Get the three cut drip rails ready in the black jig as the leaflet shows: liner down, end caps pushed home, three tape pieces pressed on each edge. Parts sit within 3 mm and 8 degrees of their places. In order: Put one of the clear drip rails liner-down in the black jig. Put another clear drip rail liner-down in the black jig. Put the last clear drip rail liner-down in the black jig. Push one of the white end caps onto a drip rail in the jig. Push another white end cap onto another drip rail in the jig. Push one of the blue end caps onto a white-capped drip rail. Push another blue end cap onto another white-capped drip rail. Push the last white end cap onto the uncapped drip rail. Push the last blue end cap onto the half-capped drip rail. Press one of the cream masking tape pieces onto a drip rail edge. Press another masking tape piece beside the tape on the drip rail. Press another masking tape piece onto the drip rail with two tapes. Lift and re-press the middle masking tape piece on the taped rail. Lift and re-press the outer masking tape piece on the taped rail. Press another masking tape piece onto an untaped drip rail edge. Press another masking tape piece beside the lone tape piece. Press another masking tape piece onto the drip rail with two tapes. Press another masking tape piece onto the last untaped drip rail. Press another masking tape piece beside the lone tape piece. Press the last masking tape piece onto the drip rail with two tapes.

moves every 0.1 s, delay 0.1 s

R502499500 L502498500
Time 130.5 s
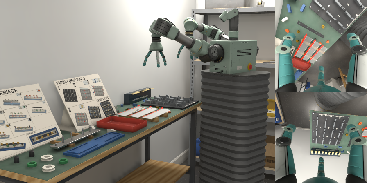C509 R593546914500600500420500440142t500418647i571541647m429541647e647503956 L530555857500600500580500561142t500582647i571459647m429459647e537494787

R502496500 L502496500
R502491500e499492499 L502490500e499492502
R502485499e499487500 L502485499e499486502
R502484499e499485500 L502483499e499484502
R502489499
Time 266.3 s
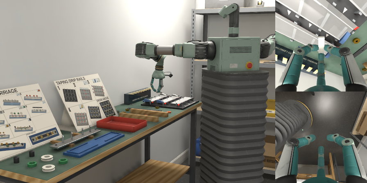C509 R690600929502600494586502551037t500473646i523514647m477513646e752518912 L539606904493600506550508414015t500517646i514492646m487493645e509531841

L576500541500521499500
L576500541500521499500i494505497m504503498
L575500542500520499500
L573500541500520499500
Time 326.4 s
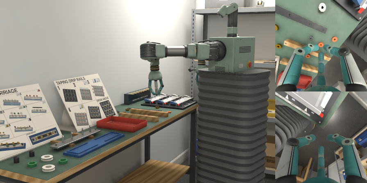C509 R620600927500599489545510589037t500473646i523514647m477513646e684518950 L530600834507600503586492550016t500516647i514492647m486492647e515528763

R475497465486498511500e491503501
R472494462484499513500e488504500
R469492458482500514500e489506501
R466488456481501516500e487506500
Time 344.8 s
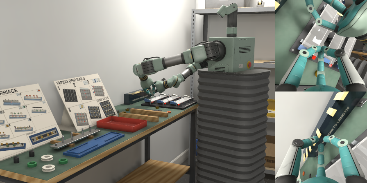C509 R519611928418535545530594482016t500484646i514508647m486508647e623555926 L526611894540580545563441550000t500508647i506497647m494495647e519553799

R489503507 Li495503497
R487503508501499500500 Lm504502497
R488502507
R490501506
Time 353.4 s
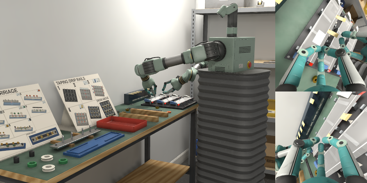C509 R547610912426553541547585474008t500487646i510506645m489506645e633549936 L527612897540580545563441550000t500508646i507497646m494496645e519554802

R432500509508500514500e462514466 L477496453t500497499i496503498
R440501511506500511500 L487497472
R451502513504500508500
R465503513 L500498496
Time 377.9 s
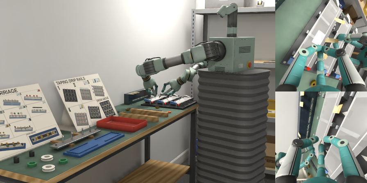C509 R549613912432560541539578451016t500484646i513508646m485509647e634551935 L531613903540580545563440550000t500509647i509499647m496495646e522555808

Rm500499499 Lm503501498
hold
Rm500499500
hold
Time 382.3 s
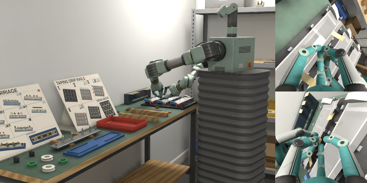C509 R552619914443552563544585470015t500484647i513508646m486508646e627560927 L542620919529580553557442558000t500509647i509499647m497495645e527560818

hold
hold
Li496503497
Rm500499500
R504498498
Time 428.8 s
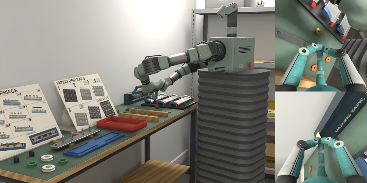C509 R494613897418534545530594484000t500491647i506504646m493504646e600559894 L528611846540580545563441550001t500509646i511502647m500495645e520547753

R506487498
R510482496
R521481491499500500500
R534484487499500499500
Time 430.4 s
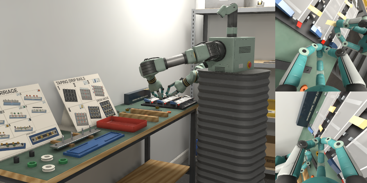C509 R556612886428557539550582472000t500492647i506504646m493504646e627564925 L540613868540580544563441550001t500509646i511502647m500495645e517553773

R514508498 L510500517
hold
hold
hold
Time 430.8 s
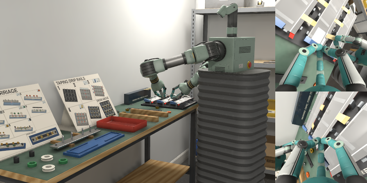C509 R562615885429559539551581471000t500492647i506504646m493504646e631569925 L544613876540580544563441550001t500509646i511502647m500495645e517554780

hold
R503502499500501499500e498498500 L507500508
R505506498501501499500e498502497 L513502517
R506508496 L518504526
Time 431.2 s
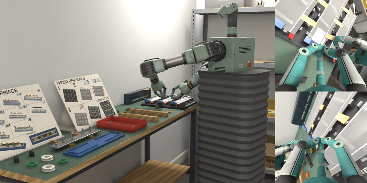C509 R562616885429559539551581471000t500492647i506504646m493504646e631569925 L544613876540580545563441550001t500509646i511502647m500495645e517555781

R506509496501501500500 L521506531
R505507497 L521507530
R505506498 L519508526
L515508518
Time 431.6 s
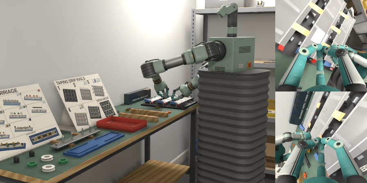C509 R564619884430559540552581472000t500492647i506504646m493504646e630571924 L550616885540580544563441550001t500509646i511502647m500495645e518557790

L512507511
L508507505
L505506501
L504506499
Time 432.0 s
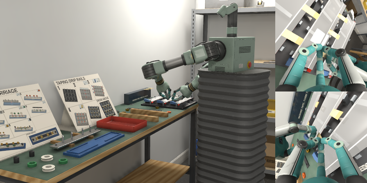C509 R564620884430559541552581472000t500492647i506504646m493504646e631572923 L554618890540580544563441550001t500509646i511502647m500495645e520559795

L503505499
hold
hold
hold
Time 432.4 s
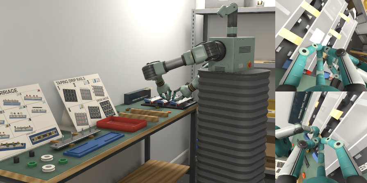C509 R564620884430559541552581472000t500492647i506504646m493504646e631572923 L555620890540580545563441550001t500509646i511502647m500495645e520561795

Rt500505497i495497497m505497497
Rt500502499i498499499m502499499
Rt500499500i501500500m499500500
Rt500498500i502501500m498501500
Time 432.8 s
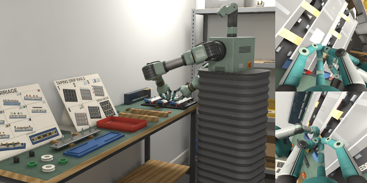C509 R564620884430559541552581472000t500491647i506504646m493504646e631572923 L555621890540580545563441550001t500509646i511502647m500495645e520561795

Rt500497500i503502500m497502500
Rt500496500i504503500m496502500
Rt500496499i506503500
Ri507503501
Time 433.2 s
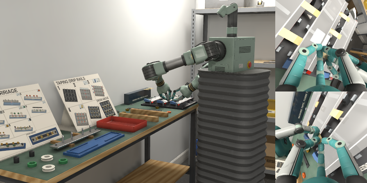C509 R564620884430559541552581472006t500487647i507506645m490506646e631572923 L555621890540580545563441550001t500509646i511502647m500495645e520561795

Ri508502502m498501501
Ri508502502
Rt500499500i510503502m498501500
R503498500m498501500 Li495501498
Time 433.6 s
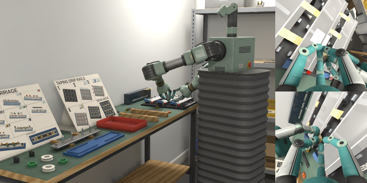C509 R564620884430559541552581472013t500485646i513507646m488507647e631572923 L555621890540580545563441550001t500509646i511502647m500495645e520561795

R504498498
R507497497m498502500
R509496496i501502501m499501500
R512495495i500502501
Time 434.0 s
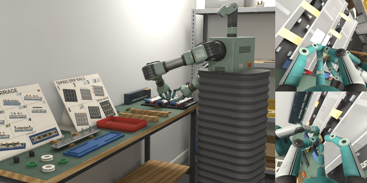C509 R565619883430559541552581472018t500485646i518509647m486508646e631573923 L555621890540580545563441550001t500509646i511502647m500495645e520561795

R513494493i497500500
R513492493i496498499
R511490494i496498499 L502500500
R508488496 L503501499
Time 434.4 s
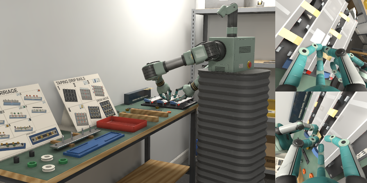C509 R569618881430559540552581472017t500485646i516509647m486508646e633575923 L555621890540580545563441550001t500509646i511502647m500495645e520561795

R506488497 L503503499
R503490499 L503505499m500501500
L504506499
R502497500
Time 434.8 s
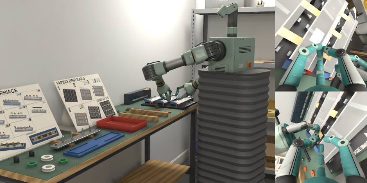C509 R570615880430559540552581472016t500485646i514508646m486508646e634576922 L555621890540580545563441550000t500509646i511503647m501496644e520561795

hold
Lm498499501
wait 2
R500494501 L502500500
R498489505e496488505 L500495500i495500498m497499502
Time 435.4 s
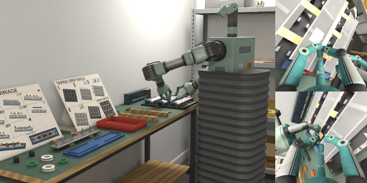C509 R571614880430559541552581472016t500485646i514508646m486508646e634577922 L555621889540580545563441550001t500509646i512503647m502497643e520561795

R497481516 L496488497
R498477528 L490479491m498500501
R501474544 L484471478
R503474555 L479466464
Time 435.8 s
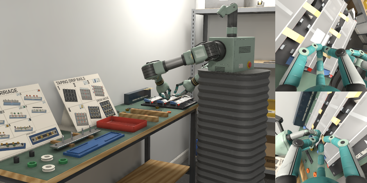C509 R569609886430559541552581472016t500485646i514508646m486508646e634571926 L553618888540580544563441550001t500509646i511502647m499495645e520559794

R505475563 L478462451
R506476564 L478459446
R505479554500500500500 L482463450
R504483541 L487470461m501501500
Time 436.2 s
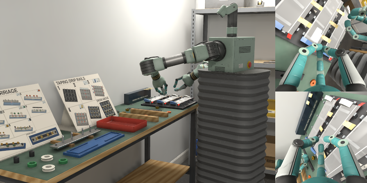C509 R570602906430559541552581472016t500485646i514508646m486508646e645556939 L545606873540580545563441550001t500509646i511502647m499495644e516552779

R503490525 L493481476
L497490488
hold
hold
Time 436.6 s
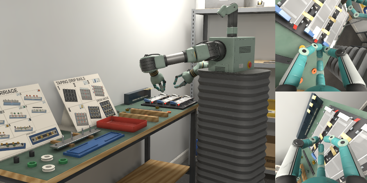C509 R571599914430559541552581472016t500485646i514508646m486508646e653548945 L542600865540580545563441550001t500509646i511502647m500495645e516547769

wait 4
R501499499 L501499500
hold
R501499499
hold
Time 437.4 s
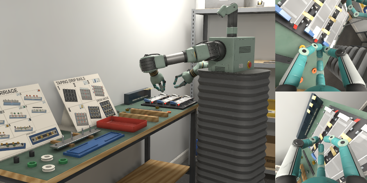C509 R571599914430559541552581472016t500485646i514508646m486508646e653548945 L542600865540580545563441550001t500509646i511502647m500495645e516547769

hold
L489505507500496500500
L474512515499491499500
L457521525498485497500
L446526531498481496500
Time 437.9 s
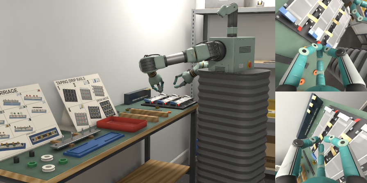C509 R571599914430559541552581472016t500485646i514508646m486508646e653548945 L537602868538580546560441554001t500509646i511502647m500495645e516548770

L440530535497479496500
L441532535497479497500
L454536532498484498500
L470538527499490499500
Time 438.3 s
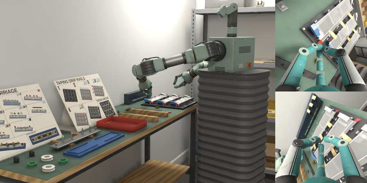C509 R571599914430559541552581472016t500485646i514508646m486508646e653548945 L518612879532580551543440567001t500509646i511502647m500495645e517553780

L486531521
L497520517
L503509512
L505503509
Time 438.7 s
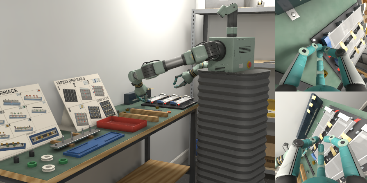C509 R571599914430559541552581472016t500485646i514508646m486508646e653548945 L513622887529580552539440570001t500509646i511502647m500495645e519559790

L506500507
L505499505
L504498503
L504498501
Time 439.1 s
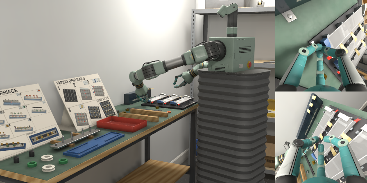C509 R571599914430559541552581472016t500485646i514508646m486508646e653548945 L514623889529580553539440570000t500508646i511502647m500494645e519559792

L504498499
L503498495
L504495488
L507492480m500502499
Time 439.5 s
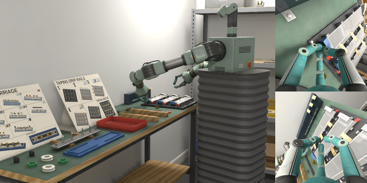C509 R571599914430559541552581472016t500485646i514508646m486508646e653548945 L514623888529580553539440570001t500508646i511501647m500494645e519559792

L520490471
L536491465
L550496466
L554502472
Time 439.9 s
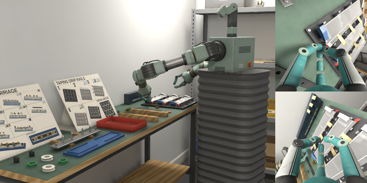C509 R571599914430559541552581472016t500485646i514508646m486508646e653548945 L521620879528580553539440570001t500508646i511502647m500494645e518558782

L544505486
R501499500 L530506498e501504500
L518504506
L510502508
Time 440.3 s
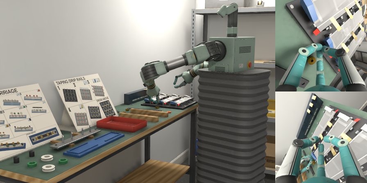C509 R571599914430559541552581472016t500485646i514508646m486508646e653548945 L534622875528580553539440570001t500508646i511502647m499494645e519559775

L507500507
L505499505
L504499503
hold
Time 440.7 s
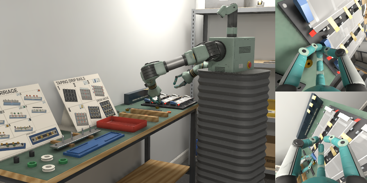C509 R571599914430559541552581472016t500485646i514508646m486508646e653548945 L536623877529580553539440570000t500508646i511501647m499494645e519559777

L502499500m501503500
L501498498t500498499i494503497m502504499
L500493492t500499500i496502498m501503500
L500485485t500499499m501503499
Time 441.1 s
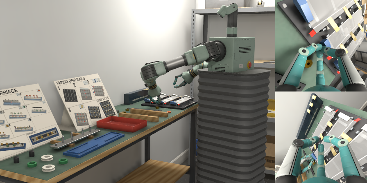C509 R571599914430559541552581472016t500485646i514508646m486508646e653548945 L536623877529580553539440570000t500508646i511502647m500495645e519559777

L502469478
L507456474
L509451474
L509456477t500497499i495501498
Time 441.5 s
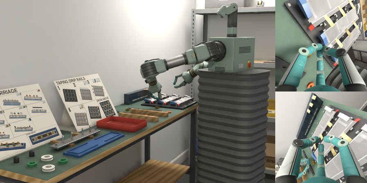C509 R571599914430559541552581472016t500485646i514508646m486508646e653548945 L536613870529580553539440570001t500509646i511502647m500495645e518555771

L507470485
hold
hold
hold
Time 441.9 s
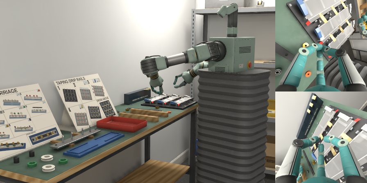C509 R571599914430559541552581472016t500485646i514508646m486508646e653548945 L538604865529580553539440570001t500509646i511502647m500495645e517549764

hold
hold
hold
B498493507
B493480518
